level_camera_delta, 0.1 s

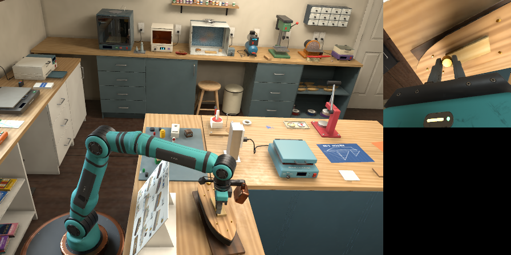R 177 985 997, 0 100 0, 0 0 100, 25. Base. Camera 1127, 3 51 86, 100 -6 0

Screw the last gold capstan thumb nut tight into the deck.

R530507439499495500491 B500500500
